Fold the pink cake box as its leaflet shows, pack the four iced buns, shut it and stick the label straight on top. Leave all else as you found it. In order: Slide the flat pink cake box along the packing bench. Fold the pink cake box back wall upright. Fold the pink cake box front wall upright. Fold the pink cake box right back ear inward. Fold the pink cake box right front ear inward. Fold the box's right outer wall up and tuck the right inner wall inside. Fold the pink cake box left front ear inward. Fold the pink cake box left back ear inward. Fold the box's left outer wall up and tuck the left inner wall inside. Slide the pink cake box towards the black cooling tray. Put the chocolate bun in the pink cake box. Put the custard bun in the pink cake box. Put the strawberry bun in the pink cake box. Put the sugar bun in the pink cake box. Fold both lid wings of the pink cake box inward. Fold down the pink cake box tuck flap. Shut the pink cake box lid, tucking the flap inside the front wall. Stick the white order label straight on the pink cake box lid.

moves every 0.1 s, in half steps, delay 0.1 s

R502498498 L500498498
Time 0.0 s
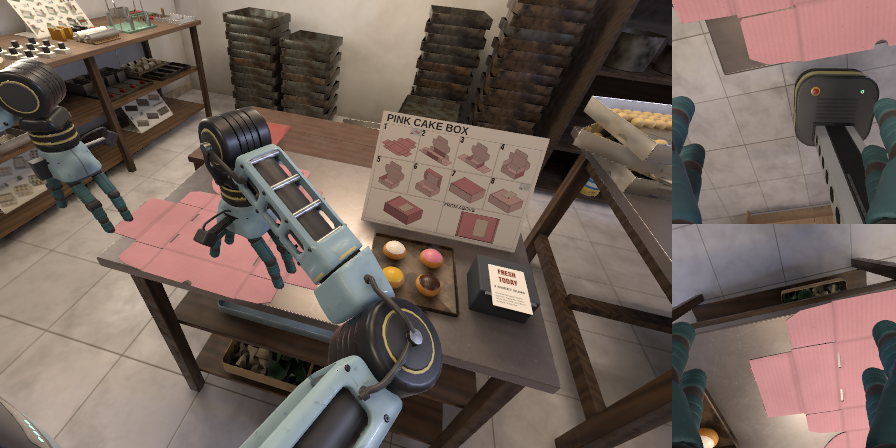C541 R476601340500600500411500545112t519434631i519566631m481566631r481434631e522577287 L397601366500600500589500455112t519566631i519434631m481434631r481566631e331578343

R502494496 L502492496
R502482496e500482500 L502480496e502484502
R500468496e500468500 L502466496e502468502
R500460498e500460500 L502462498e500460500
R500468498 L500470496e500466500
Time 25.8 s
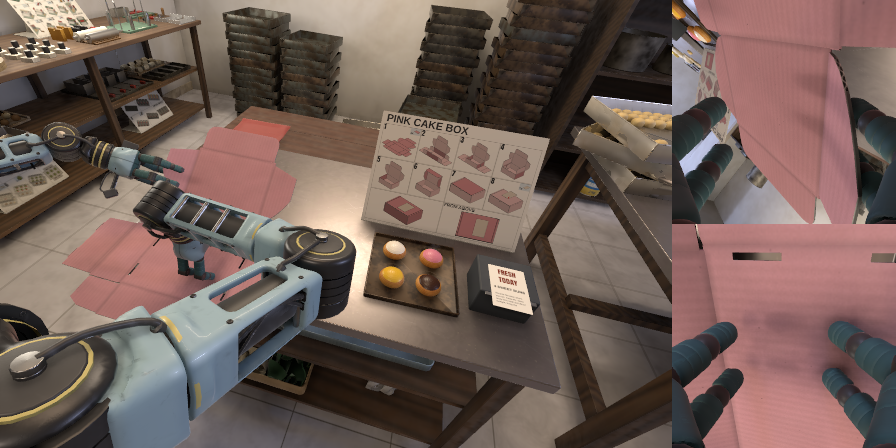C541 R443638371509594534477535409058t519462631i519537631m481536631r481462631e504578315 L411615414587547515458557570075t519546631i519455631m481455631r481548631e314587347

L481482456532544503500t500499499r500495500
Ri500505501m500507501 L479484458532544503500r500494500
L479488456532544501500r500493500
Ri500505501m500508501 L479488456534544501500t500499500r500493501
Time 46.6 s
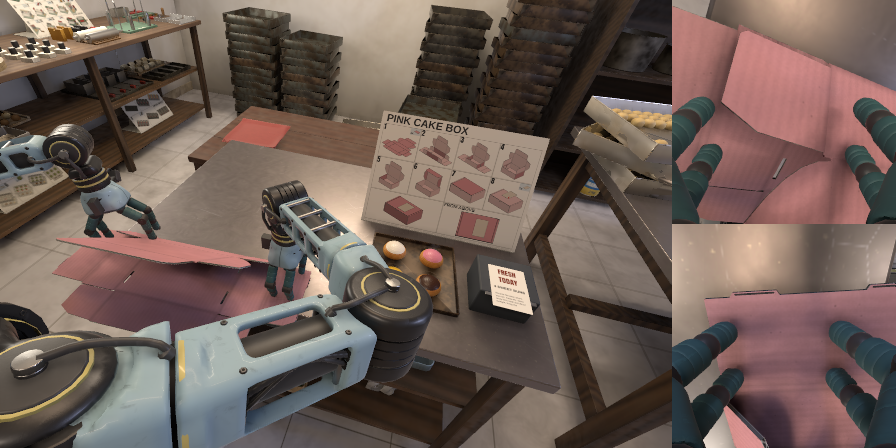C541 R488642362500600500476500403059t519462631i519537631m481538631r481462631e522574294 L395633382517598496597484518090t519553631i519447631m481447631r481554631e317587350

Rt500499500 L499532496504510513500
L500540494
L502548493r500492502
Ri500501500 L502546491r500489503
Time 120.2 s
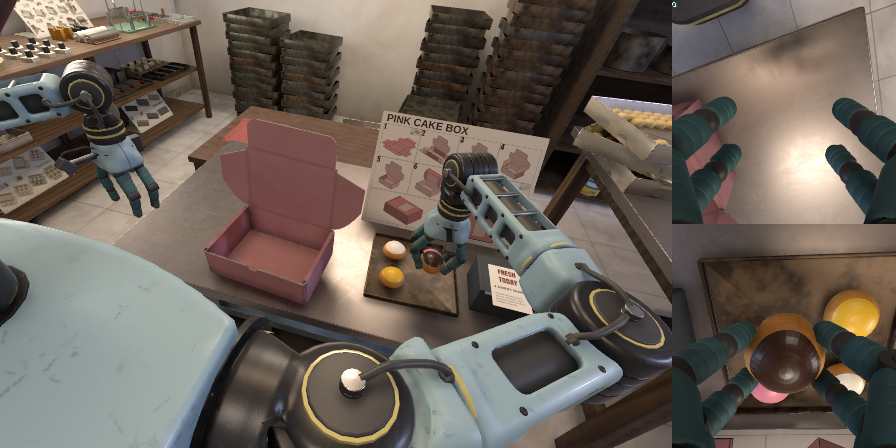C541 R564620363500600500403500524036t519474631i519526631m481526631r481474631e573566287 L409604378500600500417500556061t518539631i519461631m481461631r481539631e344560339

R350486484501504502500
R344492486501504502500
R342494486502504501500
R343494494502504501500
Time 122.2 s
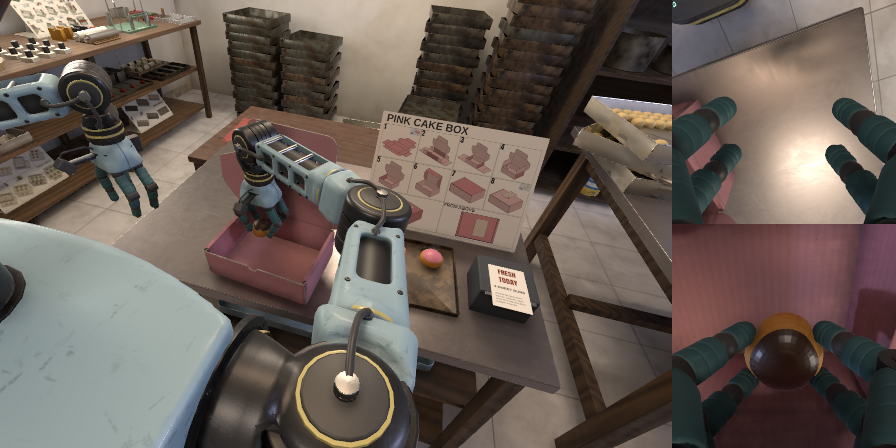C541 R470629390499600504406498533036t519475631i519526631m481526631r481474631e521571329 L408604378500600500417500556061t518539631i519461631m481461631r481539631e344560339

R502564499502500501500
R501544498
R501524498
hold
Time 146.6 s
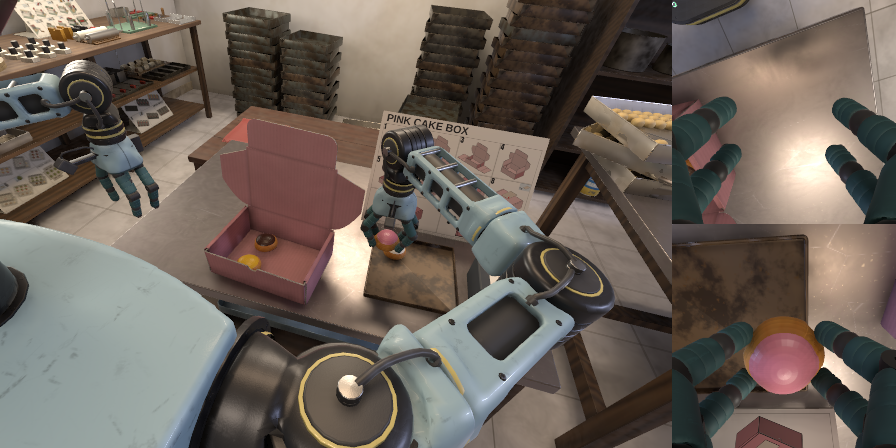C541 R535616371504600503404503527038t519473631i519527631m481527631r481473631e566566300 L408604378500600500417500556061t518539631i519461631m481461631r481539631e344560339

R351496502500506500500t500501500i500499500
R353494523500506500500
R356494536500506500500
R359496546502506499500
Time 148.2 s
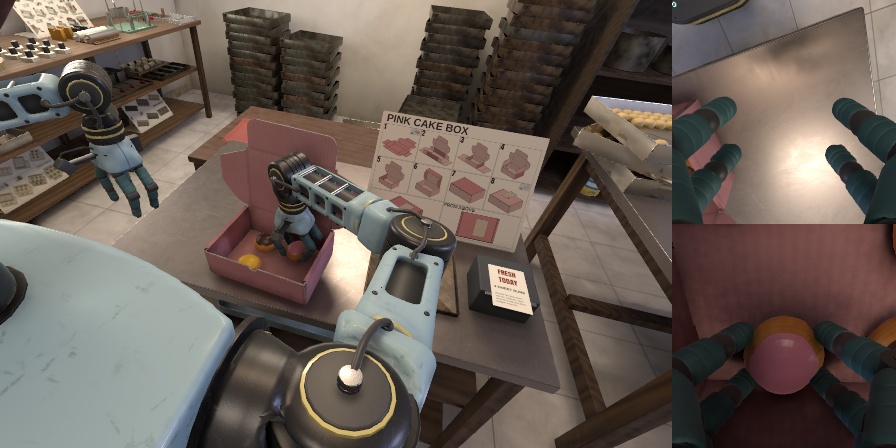C541 R491640383505600503406504533038t519473631i519527631m481526631r481473631e537577323 L408604378500600500417500556061t518539631i519461631m481461631r481539631e344560339

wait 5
R503498497
hold
hold
hold
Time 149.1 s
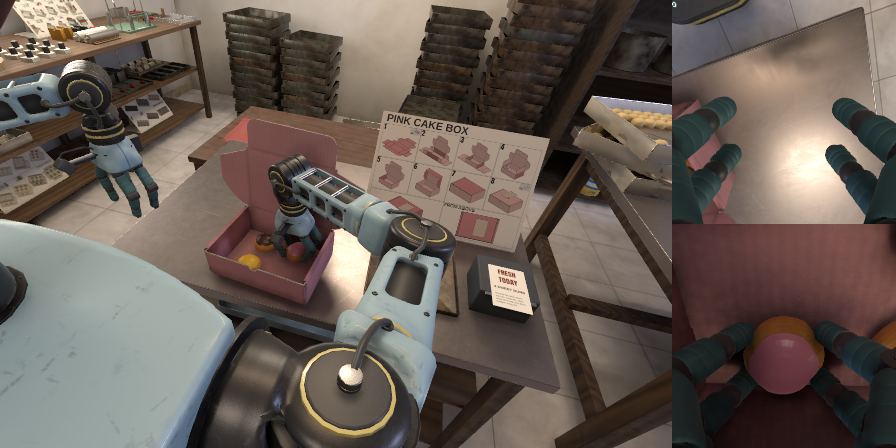C541 R491640383505600504406504533038t519473631i519527631m481526631r481473631e537577323 L408604378500600500417500556061t518539631i519461631m481461631r481539631e344560339

Rm500499500
Rt500497500i500503500m500503500r500498500
Rt500492500i500508500m500509500r500492500
Rt500489500i500511500m500512500r500489500
R501500498t500491500i500509500m500510500r500490500
hold
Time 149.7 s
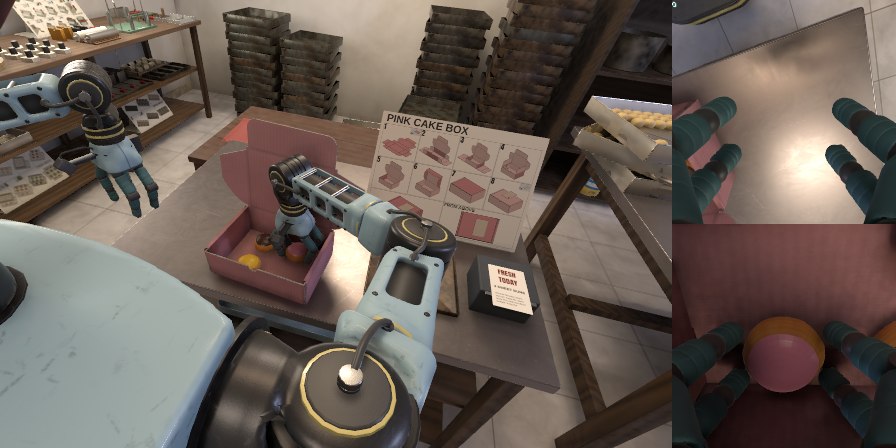C541 R491640383505600504406504533054t519464631i519535631m481535631r481465631e537577323 L408604378500600500417500556061t518539631i519461631m481461631r481539631e344560339

hold
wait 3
R501492498
R499458498501500498500
R499418498503500495500
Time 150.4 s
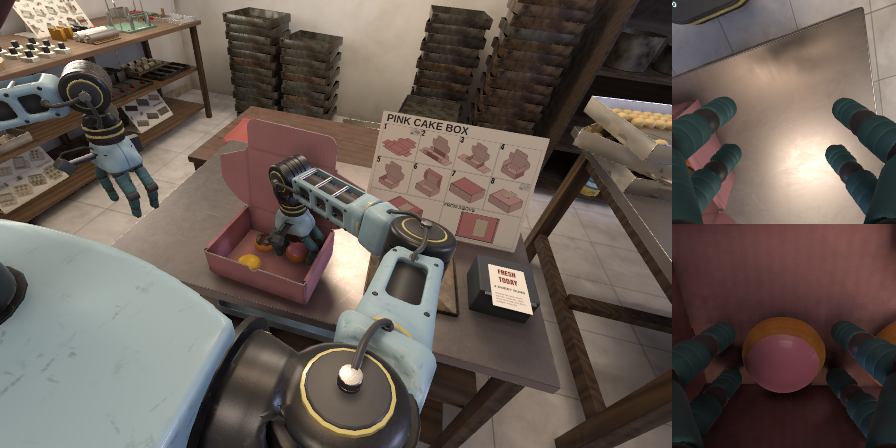C541 R491640383505600504406504533061t519461631i519538631m481539631r481461631e537577323 L408604378500600500417500556061t518539631i519461631m481461631r481539631e344560339

R498384499503500495500
R502374491502500493500
R525388472501498496500e533448491
R554412447e564456470
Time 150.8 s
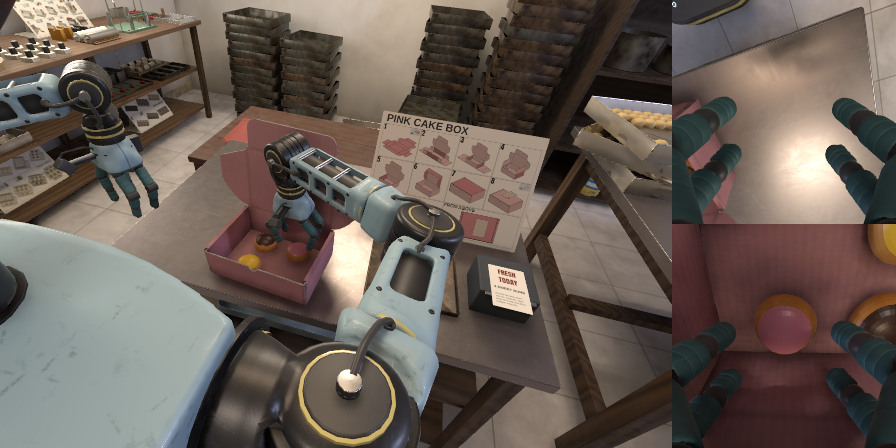C541 R491626384507600505406505533061t519461631i519538631m481539631r481461631e538571324 L408604378500600500417500556061t518539631i519461631m481461631r481539631e344560339

R583444425498496501500e591476445
R601468409496496501500e604492425
R609486401497494503500e606500410
R613494398495494504500e602498399
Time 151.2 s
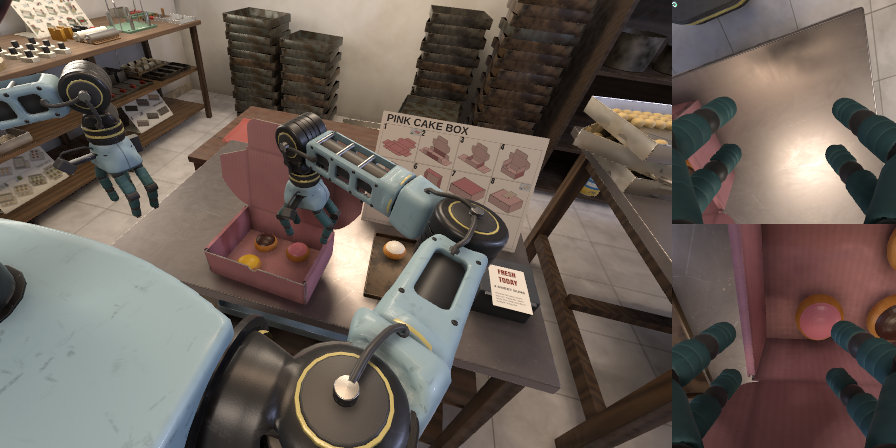C541 R500615375508599506405506532061t519461631i519538631m481539631r481461631e550566317 L408604378500600500417500556061t518539631i519461631m481461631r481539631e344560339

R615498399495494504500
R620498408495494504500
R624500440493494504500
R628500481493492504500
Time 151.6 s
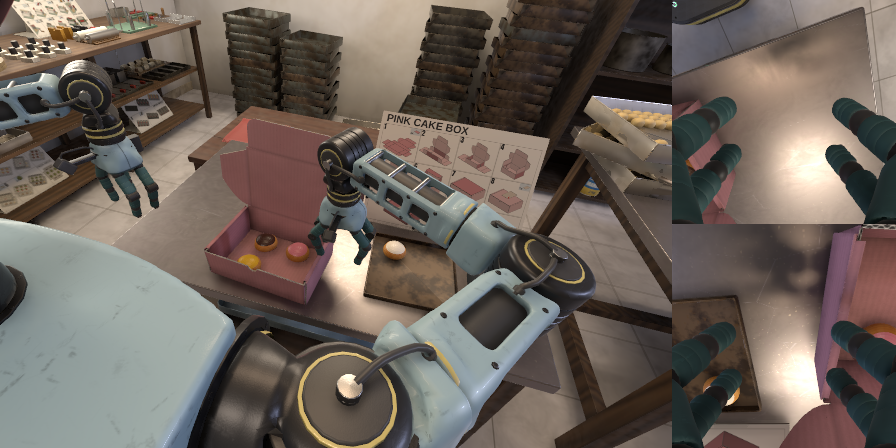C541 R518614360506600505404504529061t519461631i519538631m481539631r481461631e566566301 L408604378500600500417500556061t518539631i519461631m481461631r481539631e344560339

R616500536493492504500
R599500580495492505500
R581500612497494503500
R571500626499494502500
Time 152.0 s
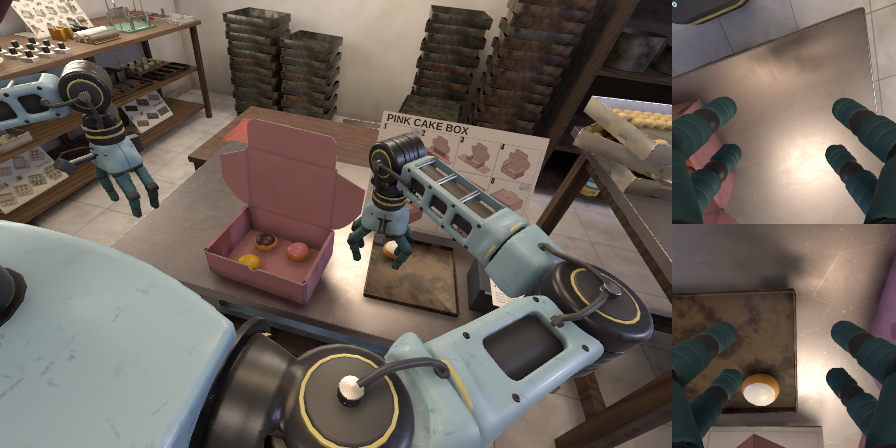C541 R536614362503600502403502524061t519461631i519538631m481539631r481461631e570566293 L409604378500600500417500556061t518539631i519461631m481461631r481539631e344560339

R565506629499494502500
R560518624501494502500
R545548595
R530572562
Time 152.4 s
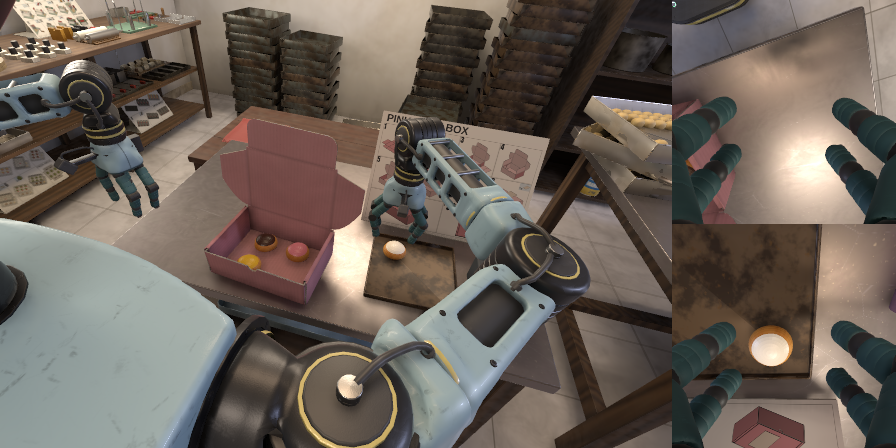C541 R547616384499600499402500521061t519461631i519538631m481539631r481461631e559566309 L408604378500600500417500556061t518539631i519461631m481461631r481539631e344560339

R515566531
R508542512
hold
hold
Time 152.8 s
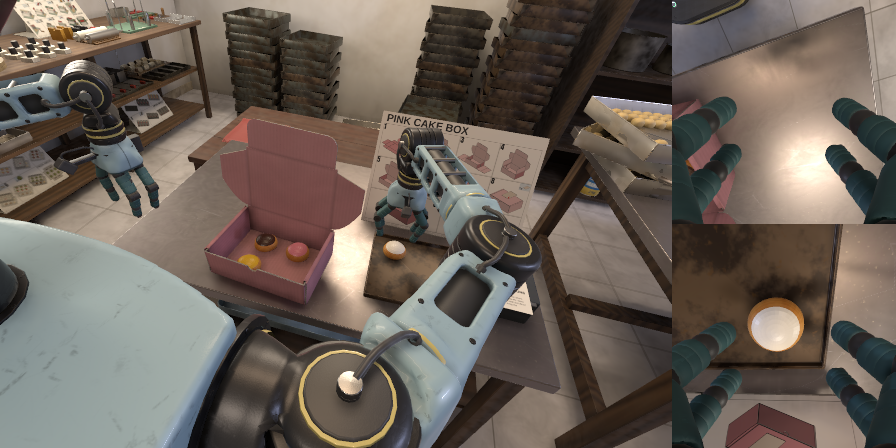C541 R550625389500600500402500520061t519461631i519538631m481539631r481461631e555569312 L408604378500600500417500556061t518539631i519461631m481461631r481539631e344560338

hold
R499500498500500500500
hold
hold
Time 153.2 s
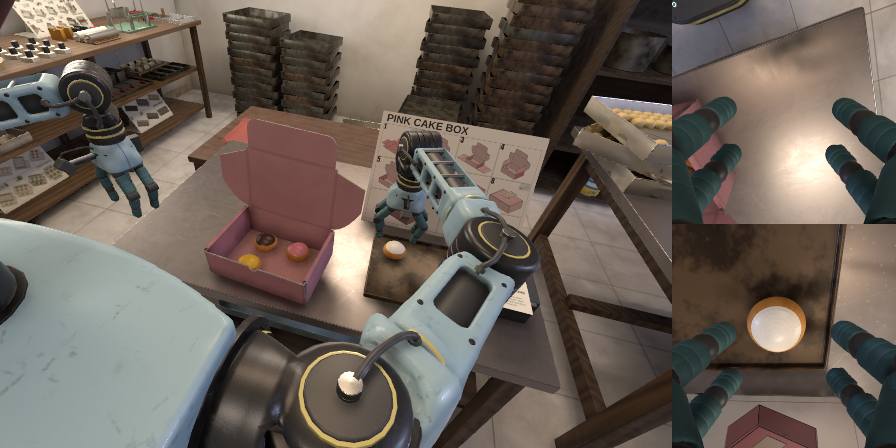C541 R550625390500600500402500520061t519461631i519538631m481539631r481461631e555569312 L408604378500600500417500556061t518539631i519461631m481461631r481539631e344560339

hold
hold
hold
R497498497
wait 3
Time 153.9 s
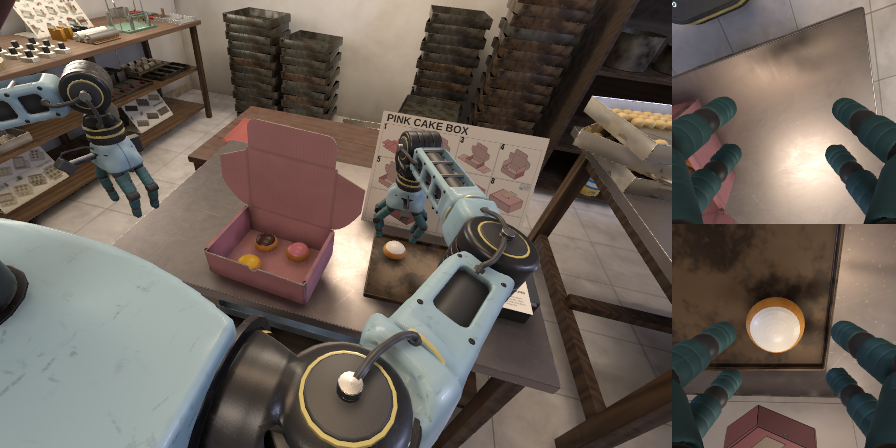C541 R550625390500600500402500520061t519461631i519538631m481539631r481461631e555569313 L408604378500600500417500556061t518539631i519461631m481461631r481539631e344560339

R506524500
R513548501
R513564501
R511566501
R506560498
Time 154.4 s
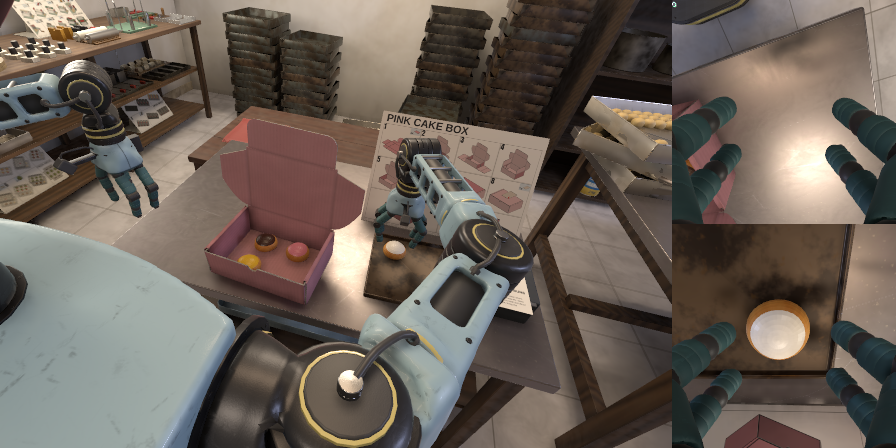C541 R551631390500600500402500520061t519461631i519538631m481539631r481461631e554571313 L408604378500600500417500556061t518539631i519461631m481461631r481539631e344560339

R503554497
R501538498
hold
hold
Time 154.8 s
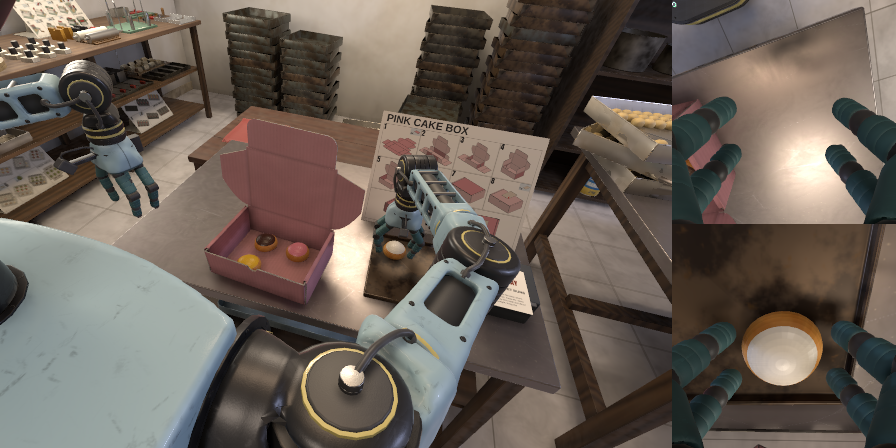C541 R552639390500600500402500520061t519461631i519538631m481539631r481461631e553574314 L408604378500600500417500556061t518539631i519461631m481461631r481539631e344560339

hold
hold
hold
Rt500511500i500489500m500489500r500512500
Rt500502500i500498500m500498500r500502500
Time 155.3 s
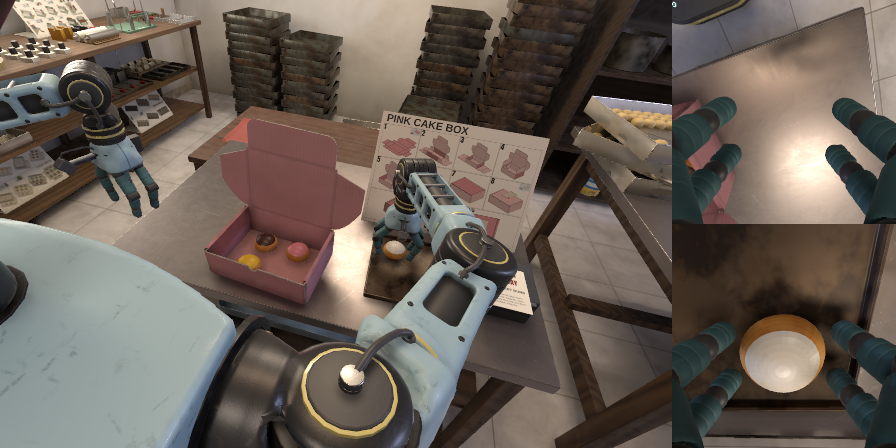C541 R552641390500600500402500520061t519461631i519538631m481539631r481461631e552575314 L408604378500600500417500556061t518539631i519461631m481461631r481539631e344560339

Rt500503500i500496500m500496500r500504500
Rt500505500i500495500m500495500r500505500
Rt500505500i500495500m500495500r500505500
Rt500505500i500495500m500495500r500505500
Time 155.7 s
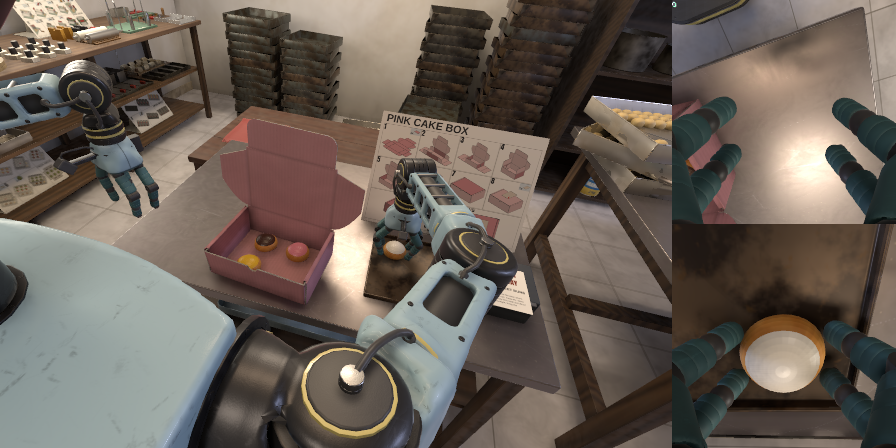C541 R552641390500600500402500520049t519467631i519533631m481533631r481467631e552575314 L408604378500600500417500556061t518539631i519461631m481461631r481539631e344560339

Rt500501500m500498500r500502500
Rt500501500m500498500r500502500
Rt500501500
Ri500498500
Rt500502500m500498500
Rr500502500
Ri500498500
Rm500498500
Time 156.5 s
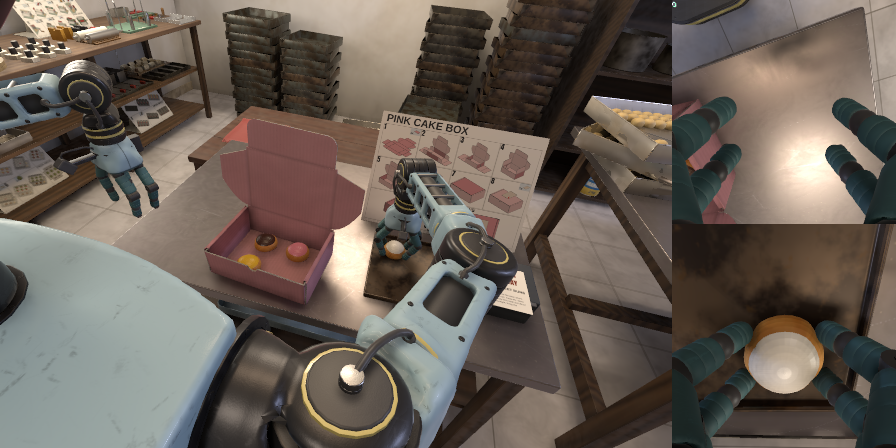C541 R552641390500600500402500520039t519472631i519528632m481528631r481472631e552575314 L408604378500600500417500556061t518539631i519461631m481461631r481539631e344560339

Rt500501500
hold
R499492496
R499482496t500501500
R499468496
R499452498
R499440498t500501500i500498500
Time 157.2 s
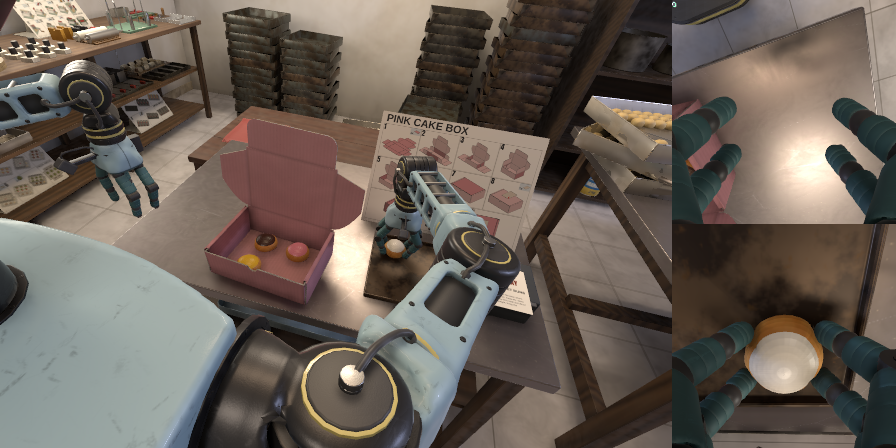C541 R552638390500600500402500520038t519473631i519527632m481527631r481472631e553573313 L408604378500600500417500556061t518539631i519461631m481461631r481539631e344560339

R499430498
R499436496
R499456496i500498499r500502500
Rt500501500
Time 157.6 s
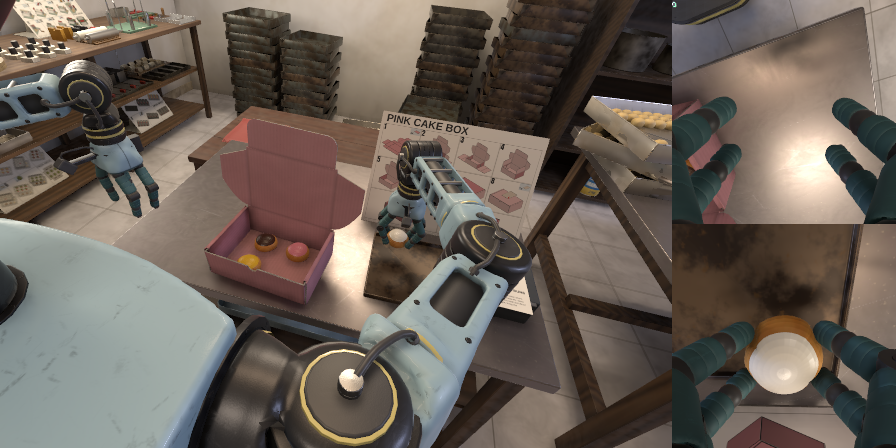C541 R552628390500600500402500520037t519473631i519527632m481527631r481472631e555569313 L408604378500600500417500556061t518539631i519461631m481461631r481539631e344560339

hold
hold
hold
Rt500499500i500501500m500500499r500499500
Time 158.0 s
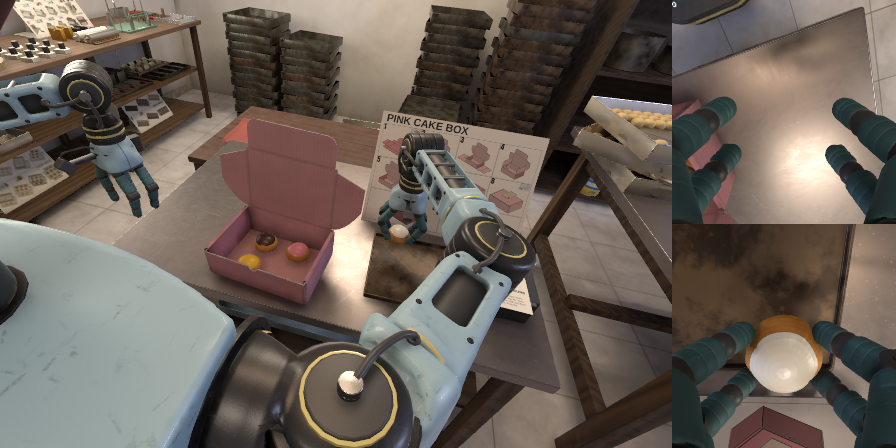C541 R552627390500600500402500520036t519474631i519526631m481527631r481473631e555569313 L408604378500600500417500556061t518539631i519461631m481461631r481539631e344560339

Rm500500499
Rm500501500
Rm500500501
Rm500499500r500501500
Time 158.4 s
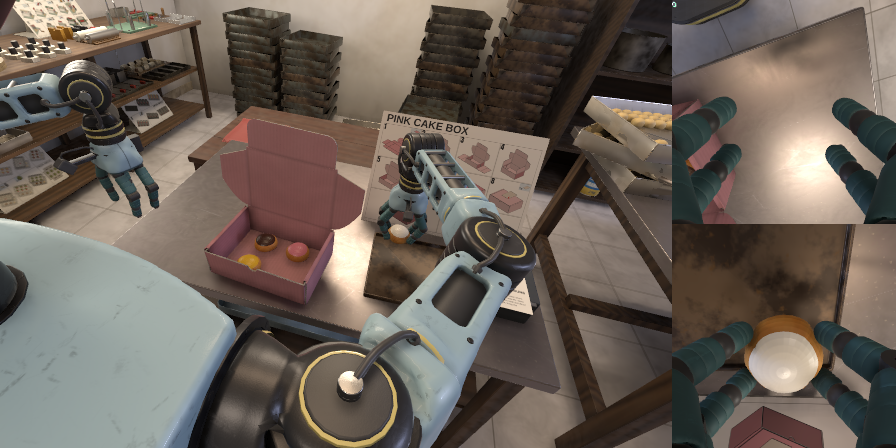C541 R552627390500600500402500520038t519472631i519527631m481528631r481472631e555569313 L408604378500600500417500556061t518539631i519461631m481461631r481539631e344560339

Rm500499500
hold
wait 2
R492464488
R482434474
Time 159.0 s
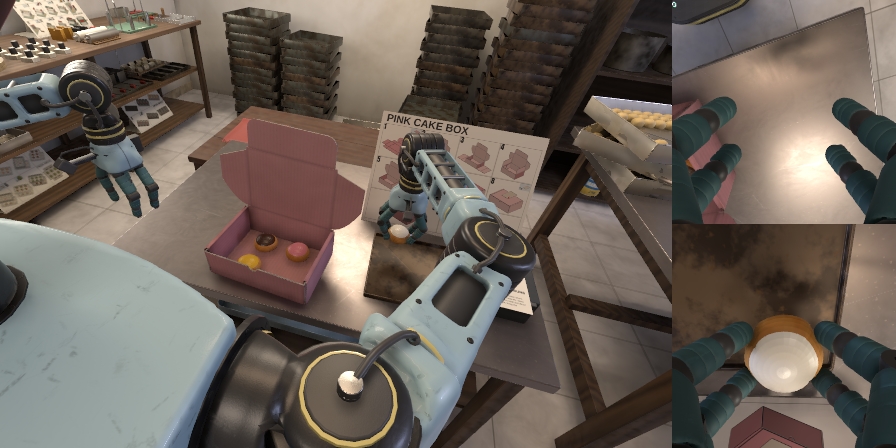C541 R552627390500600500402500520039t519472631i519527631m481527631r481473631e555569313 L408604378500600500417500556061t518539631i519461631m481461631r481539631e344560339

R458426445500502500500
R436444418499506498500
R409466407498508499500
R392482410498508499500e530494465
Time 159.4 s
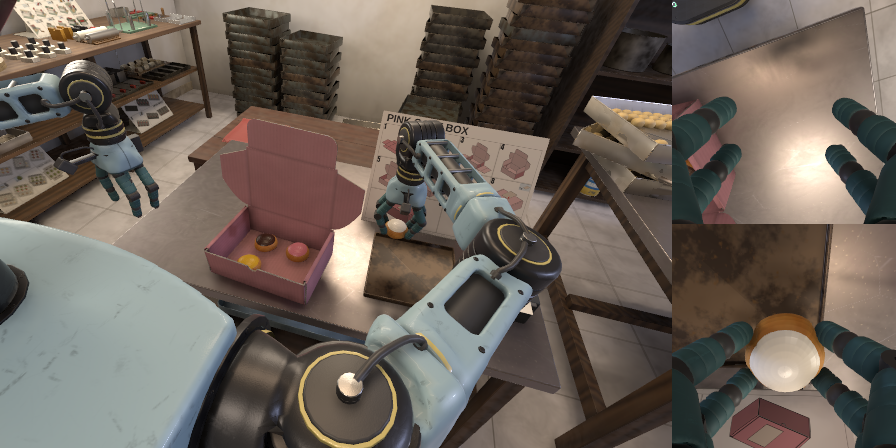C541 R547618384501600501402501521039t519472631i519527631m481527631r481473631e560566308 L408604378500600500417500556061t518539631i519461631m481461631r481539631e344560338

R375490425498508499500e509496489
R365494440496508499500
R358494455496508501500
R355496464496508501500
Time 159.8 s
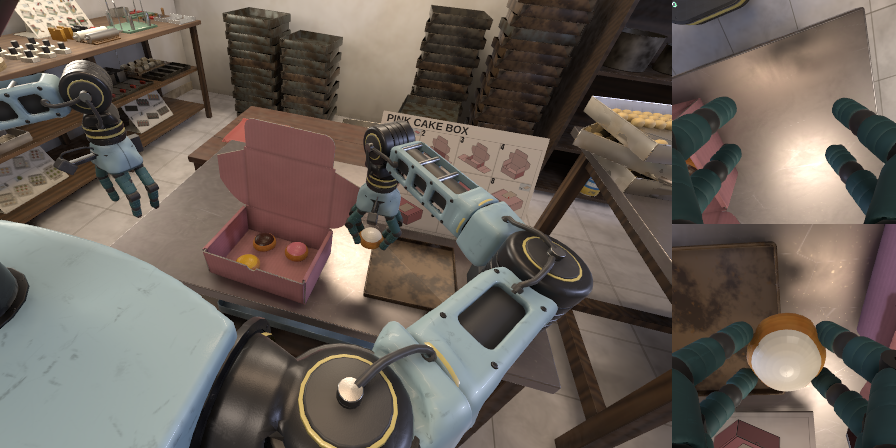C541 R527615372503600500403503526039t519472631i519527631m481527631r481473631e562566305 L408604378500600500417500556061t518539631i519461631m481461631r481539631e344561339

R352496469498508501500
R351496471
R351498473499506498500
R358506475499506498500
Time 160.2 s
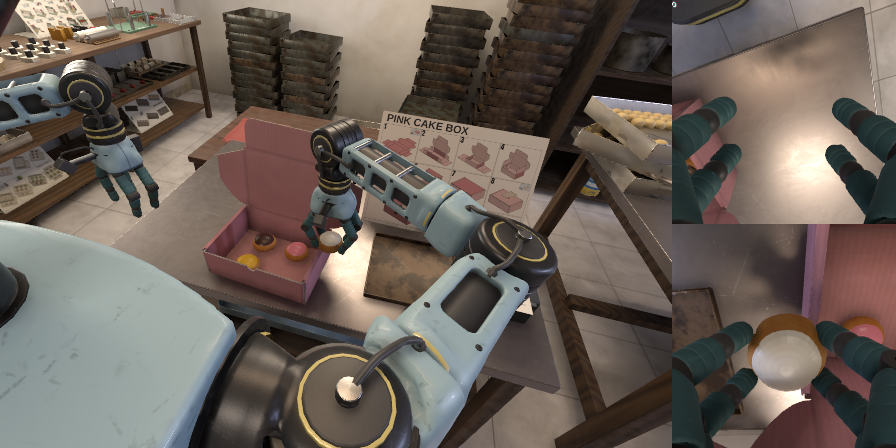C541 R507615368503600499405503530039t519472631i519527631m481527631r481473631e557567311 L408604378500600500417500556061t518539631i519461631m481461631r481539631e344561339

R383532481500506500500
R413560487
R448586492
R474596495
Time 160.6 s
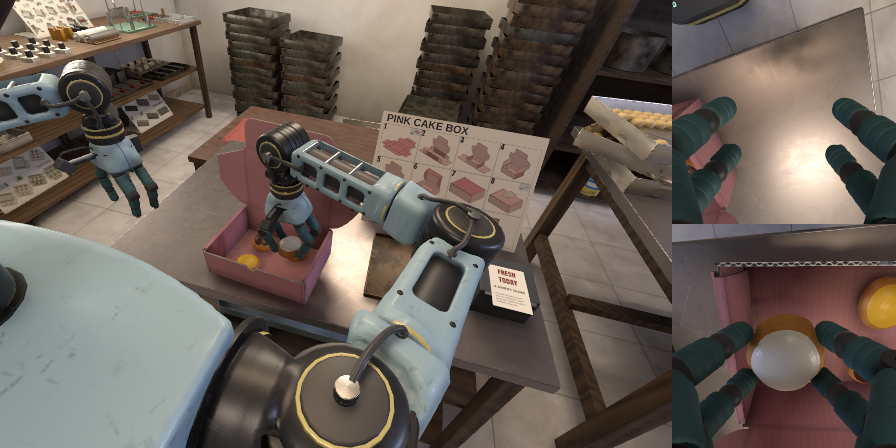C541 R487620365504600499406504533039t519472631i519527631m481527631r481473631e545570320 L408604378500600500417500556061t518539631i519461631m481461631r481539631e344561339

R489592497
R497580497
R499568498
R501558498
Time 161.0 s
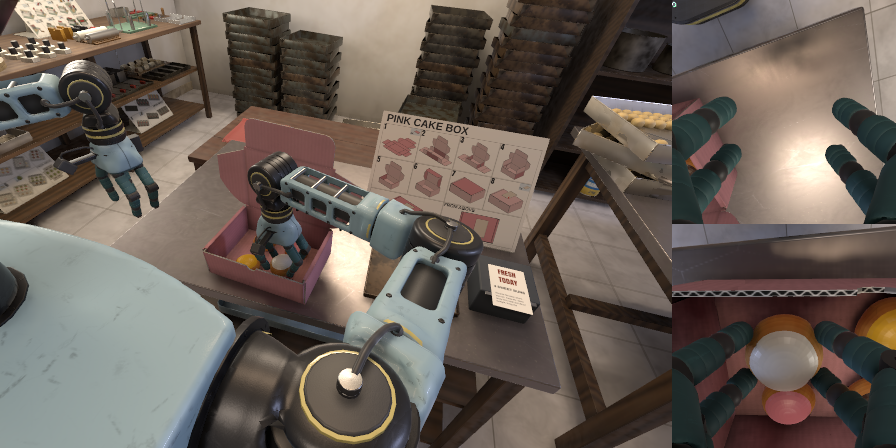C541 R484632365504600499406504533039t519472631i519527631m481527631r481473631e544575320 L408604378500600500417500556061t518539631i519461631m481461631r481539631e344561339

R501540498
R501522498500500500500
hold
hold
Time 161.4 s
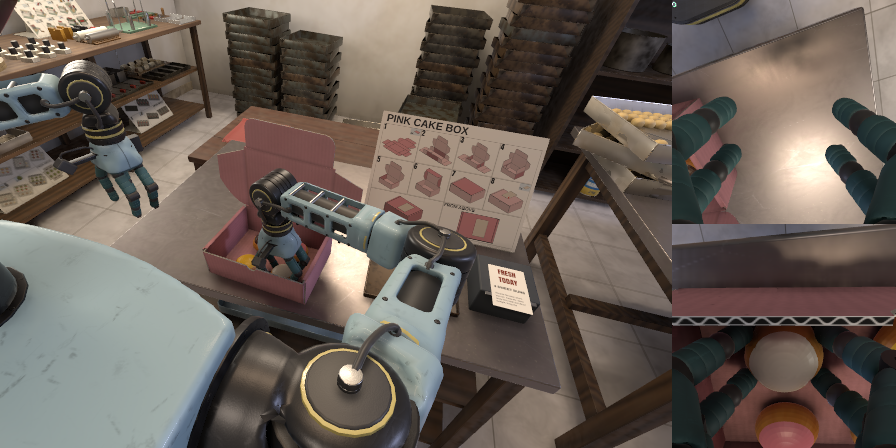C541 R484640365504600499406504533039t519472631i519527631m481527631r481473631e543578319 L408604378500600500417500556061t518539631i519461631m481461631r481539631e344561339

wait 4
R503500497
hold
hold
hold
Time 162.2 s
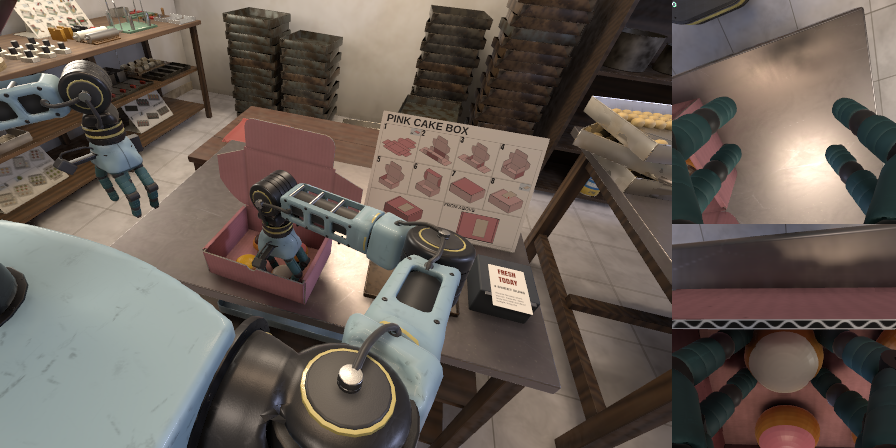C541 R484640365504600499406504533039t519472631i519527631m481527631r481473631e543578319 L408604378500600500417500556061t518539631i519461631m481461631r481539631e344561339

Rt500494500i500506500m500506500r500494500
Rt500488500i500514500m500514500r500488500
Rt500490500m500512500
Ri500507500m500507500
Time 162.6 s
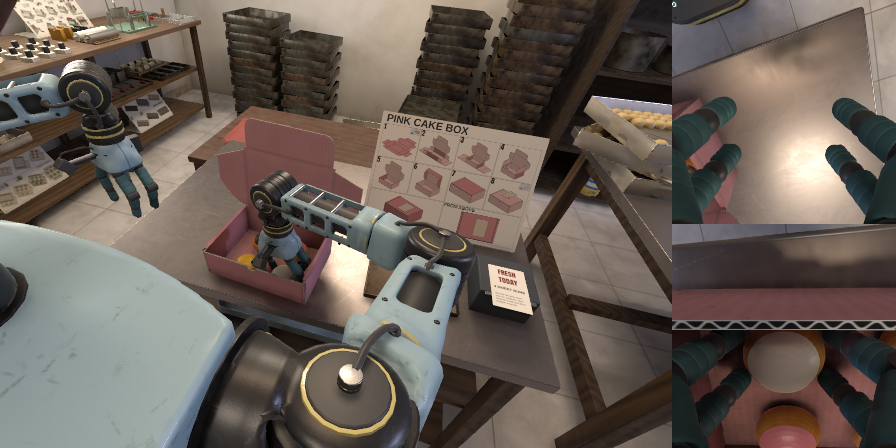C541 R484640365504600499406504533055t519464631i519535631m481535631r481466631e543578319 L408604378500600500417500556061t518539631i519461631m481461631r481539631e344561339

hold
R501498498r500499500
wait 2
R501492498
R499460498
R498424501499500498500
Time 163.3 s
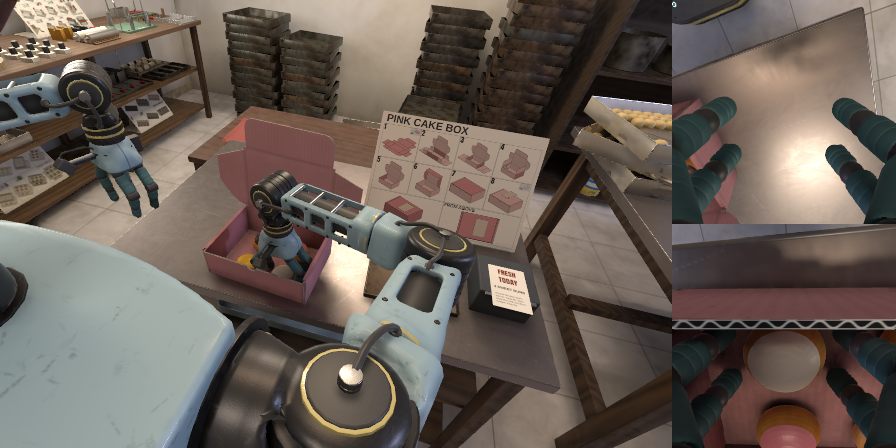C541 R484640365504600499406504533062t519461631i519539631m481539631r481461631e543578319 L408604378500600500417500556061t518539631i519461631m481461631r481539631e344561339

R498394501499500496500
R501380498
R522384490499496496500
R548396478499490498500
